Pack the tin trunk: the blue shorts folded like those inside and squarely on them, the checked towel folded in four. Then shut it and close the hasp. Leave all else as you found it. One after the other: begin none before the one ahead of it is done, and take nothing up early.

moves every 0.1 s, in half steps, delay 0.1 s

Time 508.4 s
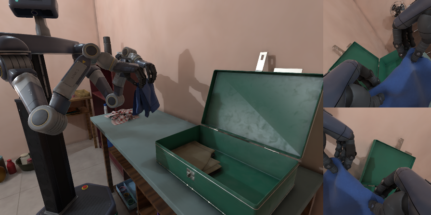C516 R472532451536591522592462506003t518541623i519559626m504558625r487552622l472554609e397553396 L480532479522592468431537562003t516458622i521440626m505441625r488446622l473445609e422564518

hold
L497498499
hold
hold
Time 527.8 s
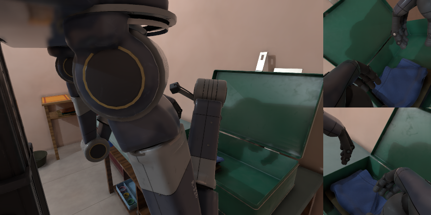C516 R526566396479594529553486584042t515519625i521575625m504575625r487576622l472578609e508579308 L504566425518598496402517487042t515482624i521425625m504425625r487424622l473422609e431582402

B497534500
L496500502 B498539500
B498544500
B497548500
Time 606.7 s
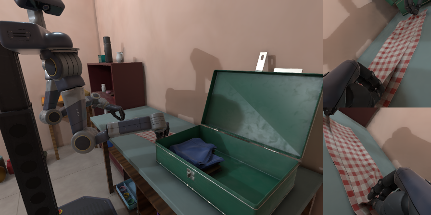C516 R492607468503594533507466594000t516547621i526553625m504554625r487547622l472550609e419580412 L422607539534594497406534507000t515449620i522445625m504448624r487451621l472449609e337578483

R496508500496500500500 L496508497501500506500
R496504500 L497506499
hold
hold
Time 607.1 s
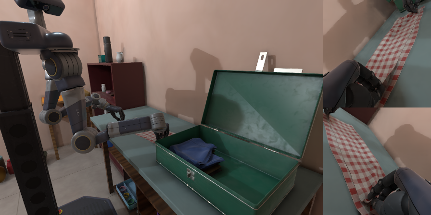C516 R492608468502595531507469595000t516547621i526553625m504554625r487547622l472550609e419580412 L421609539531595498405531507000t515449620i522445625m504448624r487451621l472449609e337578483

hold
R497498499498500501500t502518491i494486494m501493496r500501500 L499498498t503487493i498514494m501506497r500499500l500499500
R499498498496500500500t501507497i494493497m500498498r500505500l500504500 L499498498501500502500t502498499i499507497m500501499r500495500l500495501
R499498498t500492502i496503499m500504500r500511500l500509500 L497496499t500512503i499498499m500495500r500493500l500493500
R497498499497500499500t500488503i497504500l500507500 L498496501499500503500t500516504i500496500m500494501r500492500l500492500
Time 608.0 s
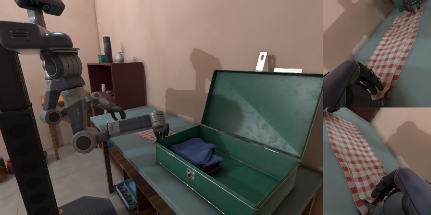C516 R492608468502596527507473596018t515530625i520563625m504562625r487562622l472562609e420580412 L421608539528596498404528507015t515469624i522439625m504438625r487439621l472436609e337578484

R499492498t500496500i501505500m500505500r500506500l500507500 L497492499499500503500t500505500i500495500m500495500r500495500l500495500
R498488496496500500500e506498490 L497490499500500504500r500496500
R498486496496500500500t500495500i500505500m500505500r500506500l500506500 L498490501500500504500t500505500i500495500m500495500r500495500l500495500
R498486496496500500500t500497500r500503500l500503500 L497488499500500504500
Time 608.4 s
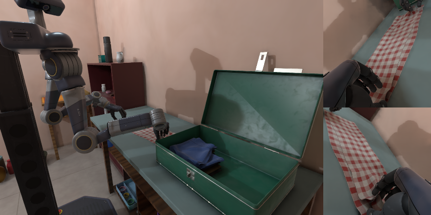C516 R492607467502597524507476597028t515526625i521568625m504568625r487569622l472570609e421580410 L421607539526597498404526507026t515473624i521433625m504433625r487432621l472431609e337579486

R496488497496500500500t500495500i500505500m500505500r500505500l500505500 L496488500500500504500t500505500i500495500m500496500r500495500l501495500
R496486497496500500500 L496486500500500504500m500497500
R497474499494500501500t500495500i500504500m500504500r500504500l500504500 L496476500501498506500t500504500i500497500m500497500r500497500l500497500
R497464499494500501500i500503500m500503500r500503500l500503500 L496464500502496508500t500503500i500497500m500497500r500497500l500497500
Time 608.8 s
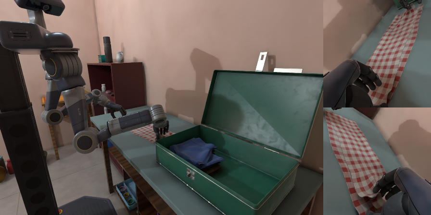C516 R492603466502598520507480598039t515520625i521574625m504574625r487575622l472576610e423579410 L420603539522598498403522506037t515479624i521427625m504427625r487427621l473425609e337579488

R499460498494500501500t500496500i500503500m500503500r500503500l500503500 L496460500502496508500
R499460498494500501500t500497500i500503500m500503500r500503500l501503500 L494460501499496507500t500503500i500497500m500497500r500497500l500497500
R499460498494500501500t500497500i500503500m500503500r500503500l501503500 L494460501499496507500
R496462497494500501500t500497500i500503500m500503500r500503500l500503500 L496460500500496509500t500503500i500498500m500497500r500498500l500498500
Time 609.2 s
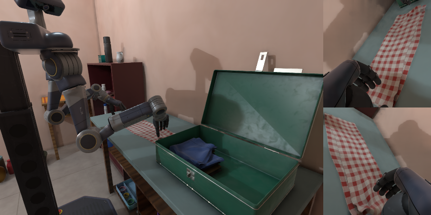C516 R492595466501599516507484599046t515516624i521577625m504577625r487578622l473580610e427578408 L419595539516599499401516503042t515482624i521424625m504424625r487424621l473422609e338581493

R496460497493500499500 L496460500500496509500
R499464498494500501500 L494462501501496506500i500499500r500499500l500499500
R499476498m500501500 L496476500
R497492499498500501500
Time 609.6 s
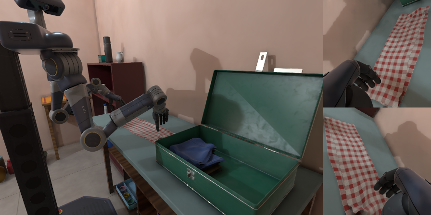C516 R492587465501599511507489599051t515514624i521580625m504580625r487580622l472582610e432576407 L419587539511599500401511501046t515484624i521423625m504422625r487422621l472420609e339582500

hold
hold
R504500509501500502500t500499500i500501500r500501500l500501500 L517500489497490499500t500501500i500499500r500499500l500499500
R511500517500500504500m500501500 L537502475495480498500i500498500m500499500r500498500l500498500
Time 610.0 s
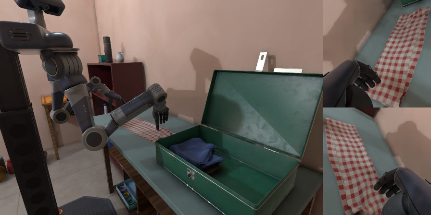C516 R492587465500599510507490599052t515514624i521580625m504580625r487580622l472582610e433575407 L419587539511599500401511499047t515484624i521423625m504422625r487422621l472420609e339582501

R513500518498498505500t500499500i500501500l500501500 L546502471495476498500t500501500
R513500518500498504500t500499500i500501500m500501500r500501500l500501500 L546502471495476498500t500502500m500498500
R513500518500500504500 L544500472495478498500m500499500
R511500519500500504500t500499500i500501500m500501500r500502500l500501500 L542500473494478496500i500499500m500499500r500499500l500499500
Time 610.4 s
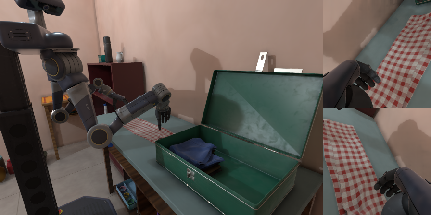C516 R495588469496599510507490599054t515513625i521581625m504581625r487581622l472584610e438573408 L429588532512599498402511482050t515486624i521421625m504420625r487420621l472418609e339582505

R511500519500500504500 L542500473496476495500
R511502519500500504500t500498500i500501500m500501500 L543502470495476498500t500501500i500498500m500499500r500498500l500498500
R513502518500498504500 L544502472495478498500
R513500518500498504500i500501500m500501500l501501500 L544502472495478498500t501502500m500498500
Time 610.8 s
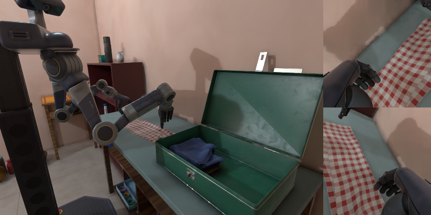C516 R498588474492599509507491599056t515511625i521582625m504582625r487583622l472585610e443571409 L440588526514599496407512464052t514487624i521419625m504420625r487419621l472416610e343582513

R513500518500500504500i500501500 L544502472494476496500
R511500519498500505500i500502500m500501500r500501500l500501500 L542502473494476496500t500502500i500499500r500499500l500499500e544490550
R511500519i500501500 L541502471495476498500t500501500e552486548
R511502519500498504500t500499500i500501500m500501500r500501500l500501500 L542502473495476498500t500501500i500498500m500499500r500498500l500499500
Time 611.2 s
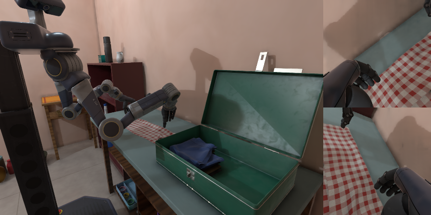C516 R501588478488599508506493600058t515511625i521583625m504583625r487584622l472586610e448568411 L450589520516599495415511448055t515488624i521418625m504418625r487418621l472415609e353580523

R511502519500498504500 L544500472494478496500t500501500
R511500519500500504500t500499500i500501500m500501500r501501500 L544500472494478496500t500502500m500498500r500498500l500499500
R511500519500500504500e526482507 L544500472495476498500t500501500
R513500518498500505500t500499500i500501500m500501500r500501500l500501500 L544500472495476498500t500501500i500499500l500499500
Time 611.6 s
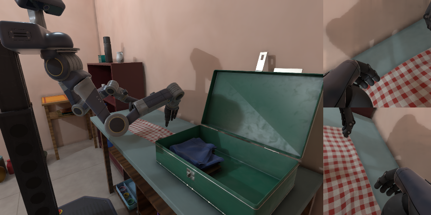C516 R504589482484598508506493600059t515510625i521584625m504584625r488584622l473587610e453564413 L460589514519598494426510434058t515490624i521417625m504417625r487416621l472414609e367576527

R511500519498500505500 L543500470494478496500t500501500
R511500519500498504500t500498500i500501500m500501500r500501500 L542500473494478496500t500502500i500498500m500499500r500499500l501499500
R511500519500498504500m500501500r500501500 L542502473495476498500
R511500519500500504500i500501500m500501500r500501500l500501500 L544500472495476498500m500498500r500498500l500499500
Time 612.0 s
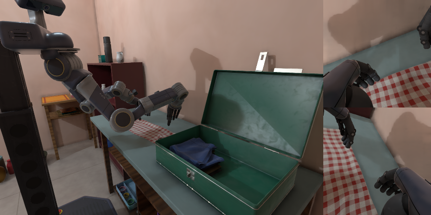C516 R507590486480598507505494600062t515509625i521585625m504585625r488585622l472588610e458560417 L471590508521597493439508421061t515491624i521415625m504416625r487415621l472413609e380571525

R512502521500500504500m500501500r500501500 L541500471494478496500l500499500
R511502519500500504500i500501500m500501500r500501500 L542500473494478496500t500501500i500499500l500499500
R511500519499498503500r500501500 L542502473495478498500l500499500
R511500517499498503500 L539500474495480498500t500501500
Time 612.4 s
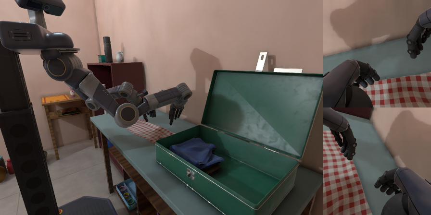C516 R510590490476597506505495600063t515508625i521586625m504586625r487586622l472589609e462556421 L481590501524597493454505411063t515492624i521414625m504414625r487413621l472411609e392564519

R505498511499500503500 L523498484496486497500
hold
L496498500
hold
